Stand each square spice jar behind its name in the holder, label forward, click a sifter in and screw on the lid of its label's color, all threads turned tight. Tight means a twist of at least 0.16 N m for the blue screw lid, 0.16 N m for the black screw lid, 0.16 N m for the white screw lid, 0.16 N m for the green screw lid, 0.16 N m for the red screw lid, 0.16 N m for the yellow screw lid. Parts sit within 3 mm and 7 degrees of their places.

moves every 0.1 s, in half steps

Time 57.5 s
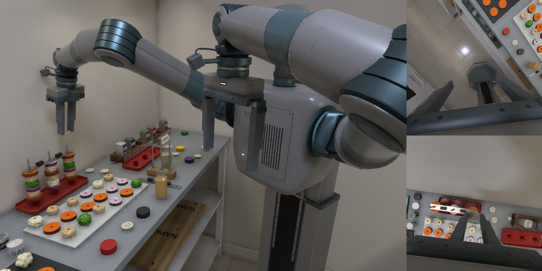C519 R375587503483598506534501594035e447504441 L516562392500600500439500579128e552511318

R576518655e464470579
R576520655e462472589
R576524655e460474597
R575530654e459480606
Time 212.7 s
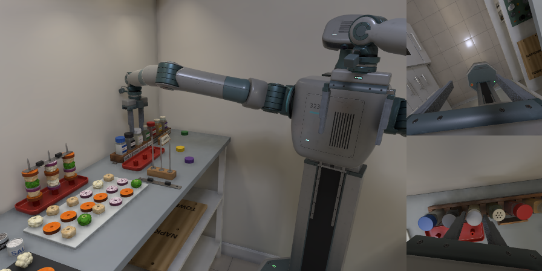C519 R416617597500600500550500587051e468536532 L599562430500600500420500559128e655512369

R503498500501352502500e504474509
R504498502501352502500
R504498502501350502500e507470512
R503496500500354500500
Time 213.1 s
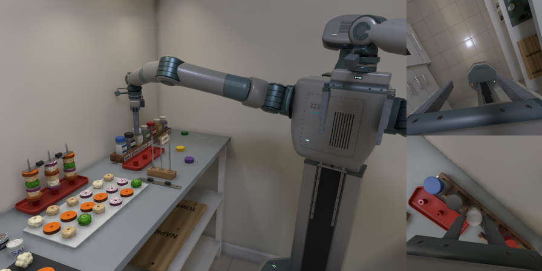C519 R416617597500600500471500596051e469531534 L599562430500600500420500559128e655512369

R503496500500368500500
R503496500500388500500e507478512
R503498500500426500500
R504498499500460500500
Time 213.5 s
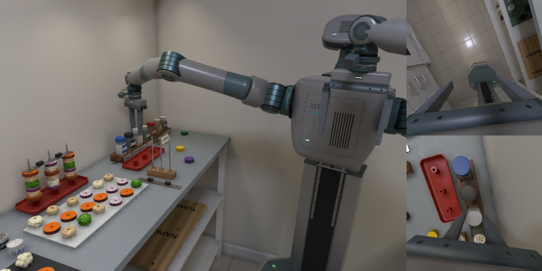C519 R416617597500600500424500565051e470527536 L599562430500600500420500559128e655512369

R503496500
R503496500500494500487
hold
hold
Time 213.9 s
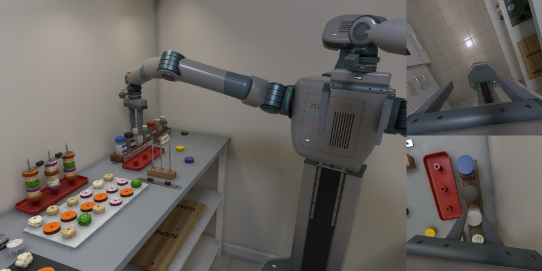C519 R416617597500600500421500561044e471527536 L599562430500600500420500560128e655512369

hold
R503496500501508502492
R503496500501544502500
R503498500500586500500
R503498500500618500500e494528485
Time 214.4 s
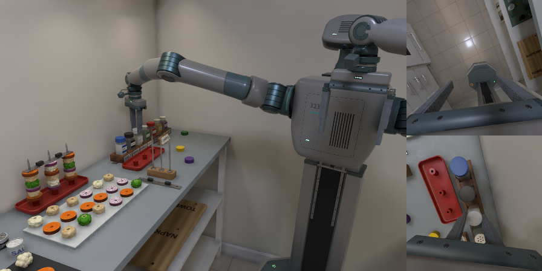C519 R416617597500600500434500575044e470528535 L599562430500600500420500559128e655512369

R503498500500634500500
R503498500500638500500
R503498500500640500500e493532488
R503498500500642500500
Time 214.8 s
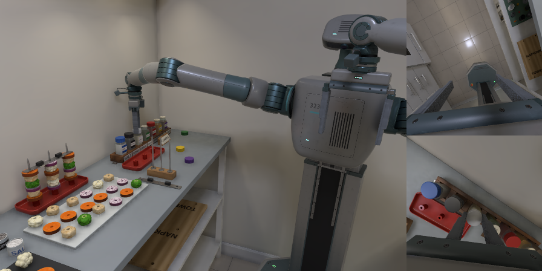C519 R416617597500600500501500600044e469533533 L599562430500600500420500559128e655512369

R503498500500642500500e496524491
R503498500500642500500
R503498500500642500500
R503498500500642500500
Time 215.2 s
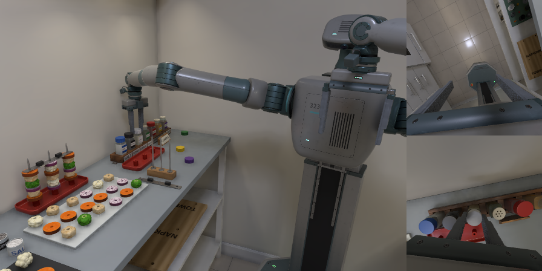C519 R416618597500600500571501570044e468537532 L599562430500600500420500559128e655512369

R503498500502640499500e497524492
R504498502500630500500
R504498502500618500500
R504498502500600500500
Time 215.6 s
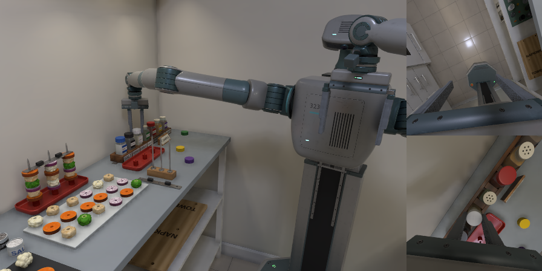C519 R416618597499600500600501505044e468540531 L599562430500600500420500559128e655512369

R506498501500582500500
R504498499500556500500
hold
hold
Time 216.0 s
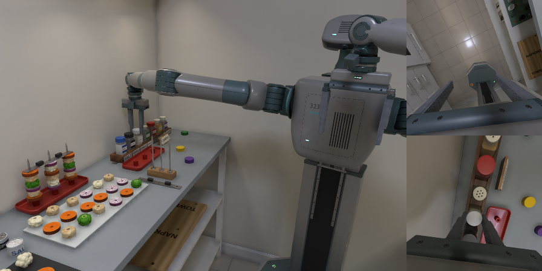C519 R416618597499600500595501470044e468542530 L599562430500600500420500559128e655512369

hold
hold
hold
R506496501499502498510
R506496501499502498509
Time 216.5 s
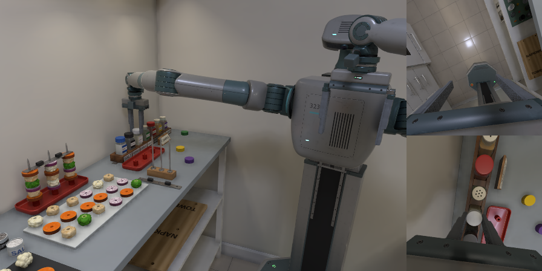C519 R416618597499600500595501468046e468542530 L599562430500600500420500560128e655512369

hold
hold
R503486500
R506462498500496500500e503478498
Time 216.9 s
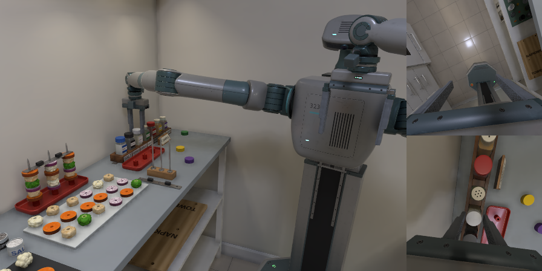C519 R416617597500600500595500467053e468542530 L599562430500600500420500559128e655512369

R523442488500486500500e508462477
R552428473500472500500e515446446
R585440456501452502500e521444412
R616470441500430500500e527448392
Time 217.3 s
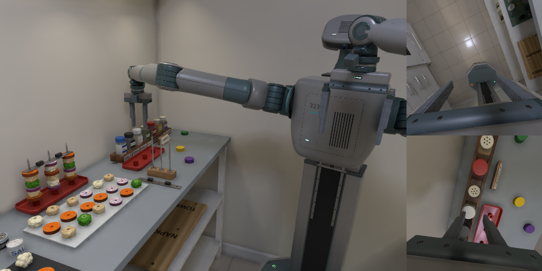C519 R422608594500600500598500480053e469534524 L599562431500600500420500559128e655512369

R632504433500412500503e530458387
R639532428500400497500e532468393
R638548431500394497504
R637556432500392497500
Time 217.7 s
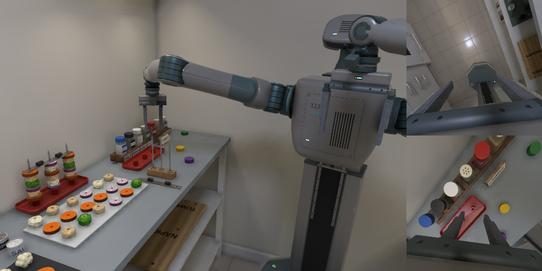C519 R442611584499600500596501529058e475528507 L599562430500600500420500560128e655512369

R637558432500392497500
R637560432500392497500
R637560432500396497500
R634560435500404497500
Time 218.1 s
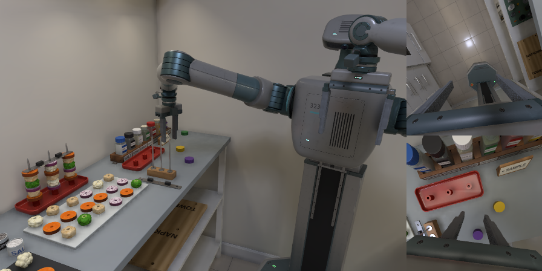C519 R463621573499600500563501578058e480524496 L599562430500600500420500559128e654512369

R622556439500418497500e525490454
R608552447502432499500
R588544457502448499500
R567536470500464497500
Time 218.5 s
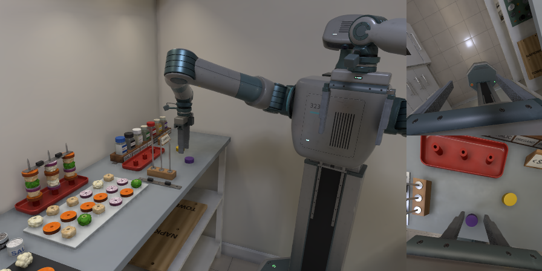C519 R481629564499600500527500596058e483523489 L599562430500600500420500559128e654512369

R546524481499478498500
R527514490
hold
hold
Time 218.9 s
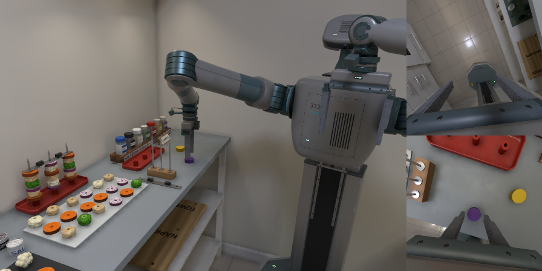C519 R486633562500600500518500598058e483524488 L599562430500600500420500559128e654512369

R503498500
hold
hold
R502516499
R502532499
